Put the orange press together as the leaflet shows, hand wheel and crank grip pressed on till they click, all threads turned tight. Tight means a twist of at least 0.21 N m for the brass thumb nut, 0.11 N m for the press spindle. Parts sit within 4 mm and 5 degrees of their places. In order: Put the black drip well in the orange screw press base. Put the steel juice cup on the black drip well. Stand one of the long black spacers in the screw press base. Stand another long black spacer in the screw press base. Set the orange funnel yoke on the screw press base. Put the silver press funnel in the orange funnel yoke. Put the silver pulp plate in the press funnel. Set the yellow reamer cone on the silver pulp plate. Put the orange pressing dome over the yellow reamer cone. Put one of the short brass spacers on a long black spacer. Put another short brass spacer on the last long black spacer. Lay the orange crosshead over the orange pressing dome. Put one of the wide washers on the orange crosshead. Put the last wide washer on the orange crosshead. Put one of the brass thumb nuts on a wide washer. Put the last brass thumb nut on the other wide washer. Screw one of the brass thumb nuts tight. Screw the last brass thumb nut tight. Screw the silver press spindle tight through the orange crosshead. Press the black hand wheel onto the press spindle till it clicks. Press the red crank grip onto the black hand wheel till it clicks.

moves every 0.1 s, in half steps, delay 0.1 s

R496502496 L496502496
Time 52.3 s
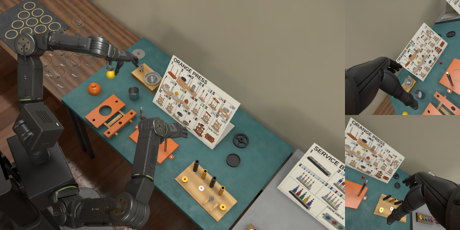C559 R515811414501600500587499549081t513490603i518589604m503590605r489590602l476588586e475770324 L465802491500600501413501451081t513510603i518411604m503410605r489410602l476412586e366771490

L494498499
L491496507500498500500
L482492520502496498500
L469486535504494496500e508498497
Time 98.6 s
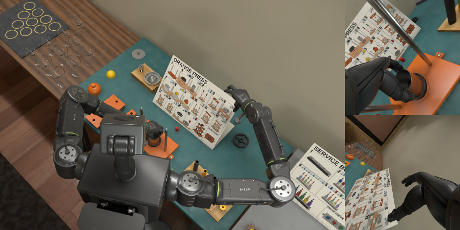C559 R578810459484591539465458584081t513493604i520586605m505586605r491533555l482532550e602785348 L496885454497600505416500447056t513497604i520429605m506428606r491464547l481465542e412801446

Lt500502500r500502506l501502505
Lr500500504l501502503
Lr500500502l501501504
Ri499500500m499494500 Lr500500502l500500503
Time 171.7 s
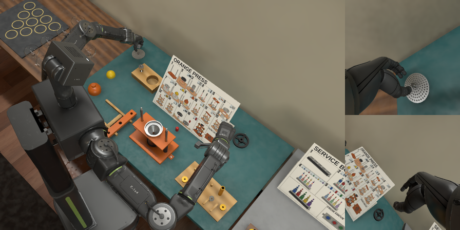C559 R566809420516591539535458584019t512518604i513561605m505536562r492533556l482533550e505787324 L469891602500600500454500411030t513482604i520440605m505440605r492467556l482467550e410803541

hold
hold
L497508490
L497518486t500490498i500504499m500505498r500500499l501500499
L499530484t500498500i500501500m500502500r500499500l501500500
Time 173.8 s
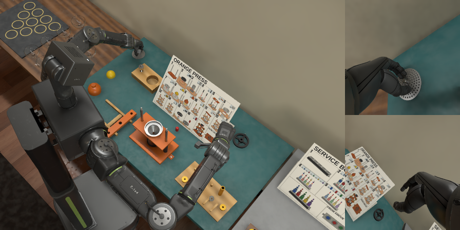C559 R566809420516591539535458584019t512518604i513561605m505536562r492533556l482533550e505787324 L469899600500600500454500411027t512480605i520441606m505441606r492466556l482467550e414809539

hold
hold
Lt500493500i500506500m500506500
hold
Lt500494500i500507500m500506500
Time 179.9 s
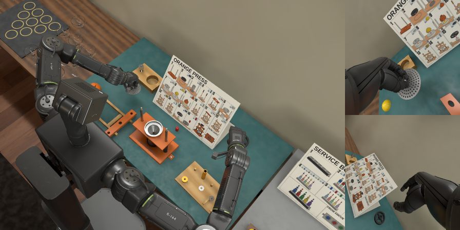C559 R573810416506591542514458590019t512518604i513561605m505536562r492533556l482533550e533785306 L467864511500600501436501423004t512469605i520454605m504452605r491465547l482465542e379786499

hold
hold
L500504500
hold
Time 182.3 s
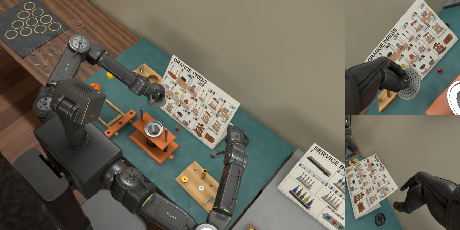C559 R572810417506591541513458590019t512518604i513561605m505536562r492533556l482533550e535785305 L501850483500600501420500440003t512469605i520454605m504452605r491464547l482465542e412780495

L484520363500528500500
L461538373500526500500
L450552390500524500500
L455560420500518500500e521542492
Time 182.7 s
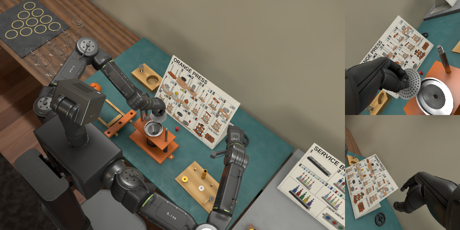C559 R572810417506591542513458590019t512518604i513561605m505536562r492533556l482533550e535785305 L500852462501600501412501452003t512469605i520454605m504452605r491464547l482465542e420781493

L468560451e514540495
L482544473
hold
L494512495
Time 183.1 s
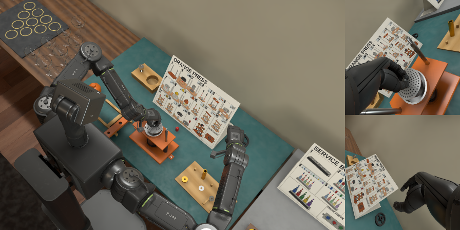C559 R572810417506591542513458590019t512518604i513561605m505536562r492533556l482533550e535785305 L496860455501600501410501457003t512469605i520454605m504452605r491464547l482465542e422788492

hold
hold
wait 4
L492504499
L492506499
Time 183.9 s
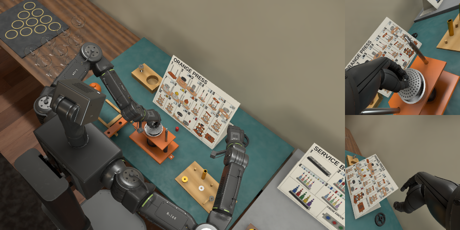C559 R572810417506591542513458590019t512518604i513561605m505536562r492533556l482533550e535785305 L496861454501600501409501458003t512469605i520454605m504452605r491464547l482465542e422788492

hold
hold
hold
hold
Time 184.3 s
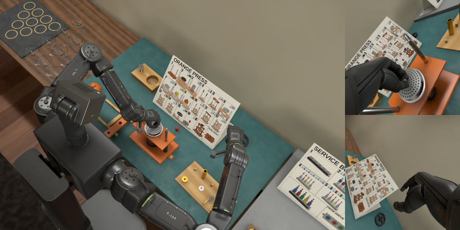C559 R572810417506591542513458590019t512518604i513561605m505536562r492533556l482533550e535785305 L496861455501600501409501458003t512469605i520454605m504452605r491464547l482465542e421789492

L494504499504500498500
L492508497509502493500
L492512497513502489500
L492514495515502487500
L492514495513500487500
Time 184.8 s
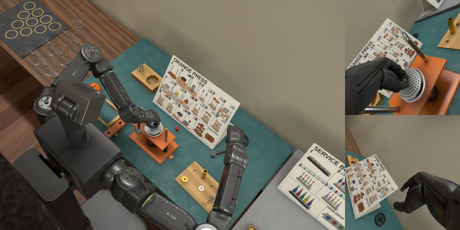C559 R572810417506591542513458590019t512518604i513561605m505536562r492533556l482533550e535785305 L495862455504600505409506458003t512469605i520454605m504452605r491464547l482465542e421790492

L492514495511500491500
L492514495
L494512495502500498500
L494512495498500502500
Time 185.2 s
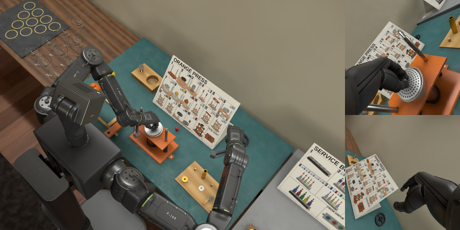C559 R572810417506591542513458590019t512518604i513561605m505536562r492533556l482533550e535785305 L495864454509599511410513459003t512469605i520454605m504452605r491464547l482465542e422794492

L496512496494500504500
L496514500493500507500
L498514502489500509500
L498514502487500511500
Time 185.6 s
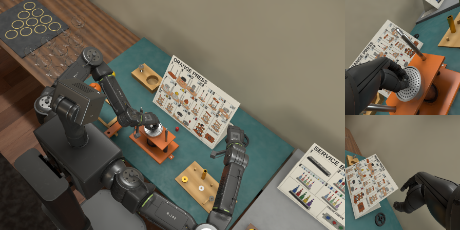C559 R572810417506591542513458590019t512518604i513561605m505536562r492533556l482533550e535785305 L495866454507599508410510459003t512469605i520454605m504452605r491464547l482465542e422794492

L500514502487500513500e508486499
L500512500489500511500
L498512498
hold
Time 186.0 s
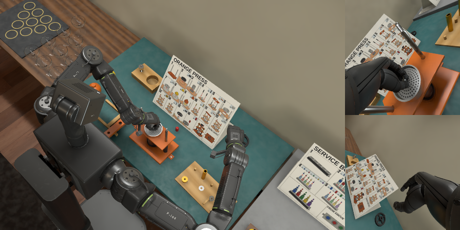C559 R572810417506591542513458590019t512518604i513561605m505536562r492533556l482533550e535785305 L495867455501600501409502458003t512469605i520454605m504452605r491464547l482465542e422793492

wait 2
Li498506498
L496504498t501494498i499503499m500503499
L496502498t500501500i501500500m500499500
Li500499500
Lt500502500i500498500m500498500
Lt500502500i499498500m500498500
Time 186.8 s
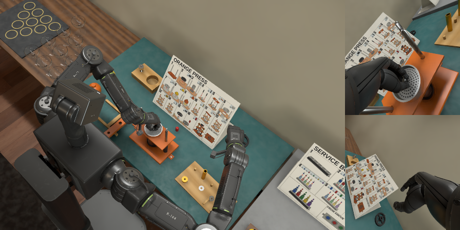C559 R572810417506591542513458590019t512518604i513561605m505536562r492533556l482533550e535785305 L495868455500600500409500458007t512471605i521452605m504451605r491464547l482465542e422793492

Lt500503500i500497500m500496500
Lt500507500i500492500m500493500r500501503l500501501
Lm500495500l500502504
Lt501504500m501497500r500503504l500501503
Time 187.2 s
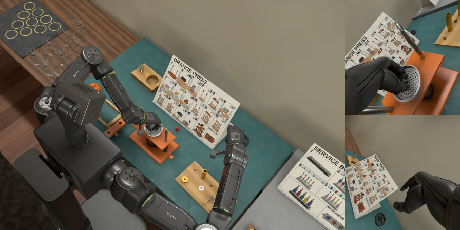C559 R572810417506591542513458590019t512518604i513561605m505536562r492533556l482533550e535785305 L495868455500600500409500458017t512475605i520447605m504445605r491465549l482465543e422793492

Lr500501505l501501505
L496500498t501501500i500499500m501498500
L496488498t500507500i500493500m500493500l500501503
L498470500t500512500i500488500m500488500r500500502
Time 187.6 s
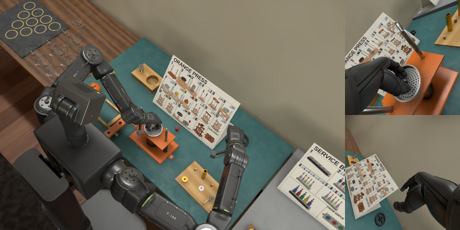C559 R572810417506591542513458590019t512518604i513561605m505536562r492533556l482533550e535785305 L495868455500600500409500458023t513478605i520443605m505443605r492466554l482467548e422793492

L507452511t500516500i500484500m500484500l500500501
L522440526t500515500i500485500m500485500
L544436550500498500500e510448499
Re523518536 L561438575500496500500e514448497
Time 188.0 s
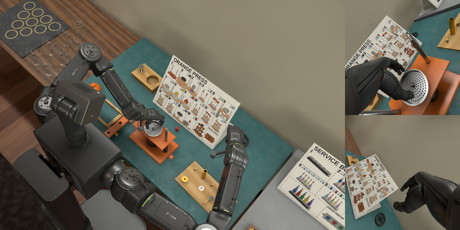C559 R572810417506591542513458590019t512518604i513561605m505536562r492533556l482533550e535785305 L497860457500600500409500458058t513495605i520425606m505425605r492467555l482467550e421789492

L557448601500494500500e506456497
L536462619500494500500t500501500e490472503
L497488629500494500500e465488511
L459512630502494498500e445508517
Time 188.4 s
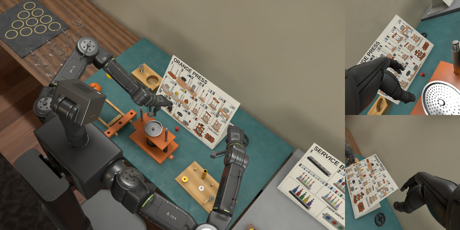C559 R573810417506591542513458590019t512518604i513561605m505536562r492533556l482533550e535785305 L506853472500600500410500456064t513499605i520422606m505422605r492466555l482467550e420781493

L430532624502492498500e435518518
L416542620
L408548616500492500500
R498500496 L405550615500494502500
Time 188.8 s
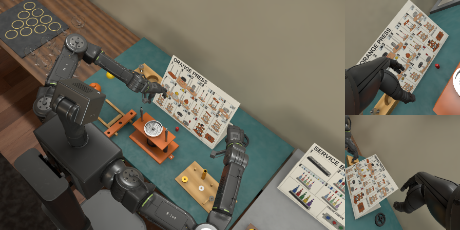C559 R572810417506591542513458590019t512518604i513561605m505536562r492533556l482533550e535785305 L497857492501600501412501453064t513499605i520422606m505422605r492466555l482467550e407781496

L403548613500492502500
L401546611500492502500e454516502
L397544607500490502500e464510501
L395542605500490502500e470510499
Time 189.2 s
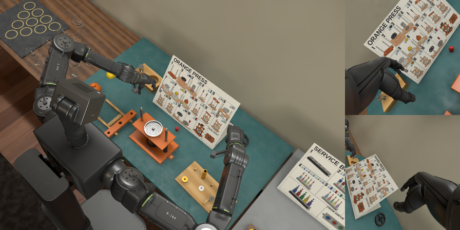C559 R572810417506591542513458590019t512518604i513561605m505536562r492533556l482533550e535785305 L484863509500600500414500449064t513499605i520422606m505422605r492466555l482467550e393784497

L393540606500490502500e468520497
L392540604500490500500
L392540602500490500500e480528496
L392540600500490500500e490530497
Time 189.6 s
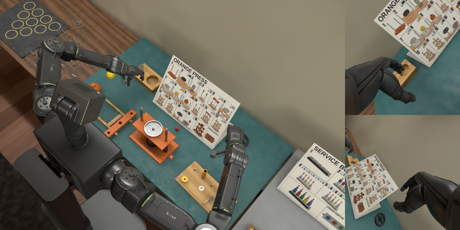C559 R572810417506591542513458590019t512518604i513561605m505536562r492533556l482533550e535785305 L468869526500600500416500445064t513499605i520422606m505422605r492466555l482467550e383786496

L390540596500490500500
L390538594500490500500
L387538592500490500500
L389540592502490500500
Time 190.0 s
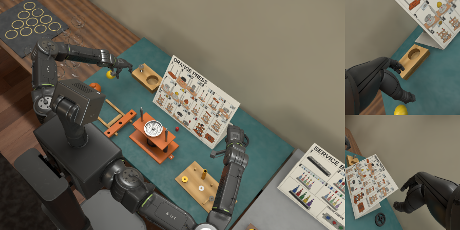C559 R572810417506591541513458590019t512518604i513561605m505536562r492533556l482533550e535786305 L452875542500600499419499441064t513499605i520422606m505422605r492466555l482467550e375789495

L391542588504490500500
L398546579504492502500
L421550557502494502500
L447552533502496500500
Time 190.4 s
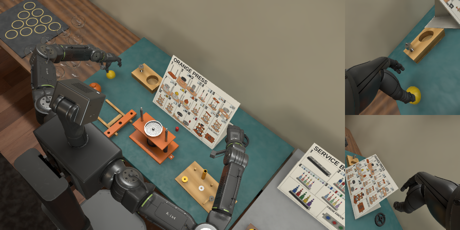C559 R572810417506591541513458590019t512518604i513561605m505536562r492533556l482533550e535786305 L437882557500600500422500437064t513499605i520422606m505422605r492466555l482467550e373795493

L471540511
L486524499502498500500
hold
hold
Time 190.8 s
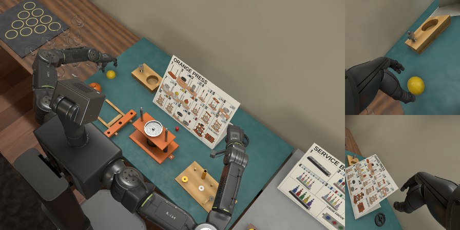C559 R572810417506591541513458590019t512518604i513561605m505536562r492533556l482533550e535786305 L432888560500600500423500436064t513499605i520422606m505422605r492466555l482467550e374802492

hold
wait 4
L503494492
hold
hold
